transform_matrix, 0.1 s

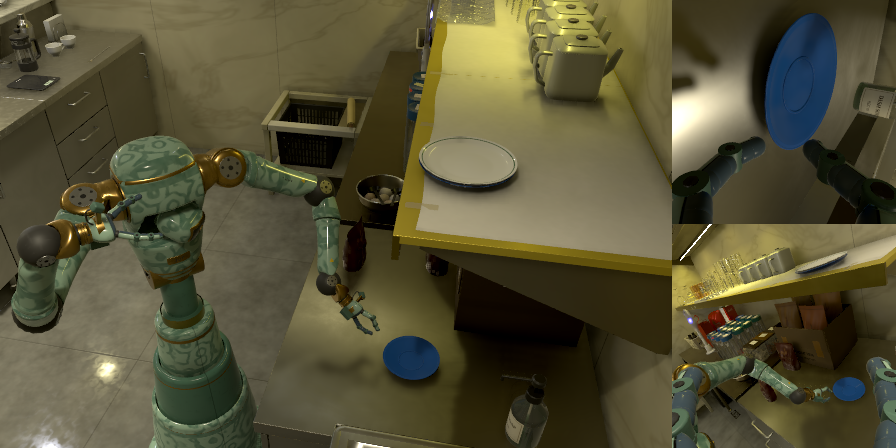R 362 -110 618, -2 100 -7, 96 -1 -28, 83, tips 0 -50 96, 0 49 97. L 386 385 69, 71 35 -61, 55 27 79, 19, tips 0 15 97, 0 -15 97. Camera 1232 -288 1201, -68 44 -59, 55 83 0
right matrix: 0.282 0.959 -0.015 0.362 0.072 -0.006 0.997 -0.110 0.957 -0.283 -0.071 0.618; gripper: 0.083; thumb: 0.000 -0.050 0.096; index: 0.000 0.049 0.097
left matrix: -0.441 0.551 0.709 0.386 0.898 0.270 0.348 0.385 0.000 0.789 -0.614 0.069; gripper: 0.019; thumb: 0.000 0.015 0.097; index: 0.000 -0.015 0.097

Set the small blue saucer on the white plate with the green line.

right matrix: 0.282 0.959 -0.015 0.362 0.072 -0.005 0.997 -0.110 0.957 -0.282 -0.070 0.618
left matrix: -0.429 0.560 0.709 0.385 0.903 0.261 0.340 0.389 0.006 0.786 -0.618 0.061
